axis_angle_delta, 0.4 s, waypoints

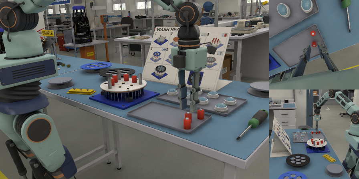R 290 -558 66, 0 1 -100, -16 -99 -1, 31. Base. Camera -380 -1000 371, 67 68 -30, 70 -71 -6

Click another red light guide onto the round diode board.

position: -0.2 -0.4 -2.2; rotation: -0.82 0.01 -0.57 0.2
